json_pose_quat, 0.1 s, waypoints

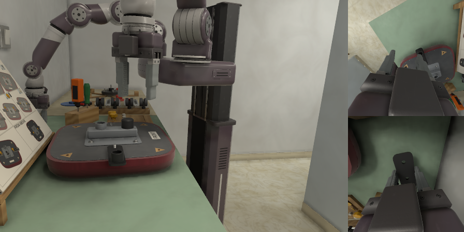R 542 -203 852, 1 0 -100, 99 -14 1, 46. L 298 404 1073, 0 1 -100, 70 -71 0, 58. Base. Camera 452 945 1156, -40 -89 -23, -91 40 4
{"right": {"position": [0.542, -0.203, 0.852], "rotation": [0.003, 0.754, 0.657, 0.004], "gripper": 0.046}, "left": {"position": [0.298, 0.404, 1.073], "rotation": [0.002, -0.925, -0.381, -0.001], "gripper": 0.058}, "base": [0.000, 0.000, 0.000]}

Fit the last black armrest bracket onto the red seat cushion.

{"right": {"position": [0.492, -0.219, 0.915], "rotation": [0.003, 0.769, 0.640, -0.001], "gripper": 0.036}, "left": {"rotation": [0.001, -0.923, -0.385, -0.001]}}
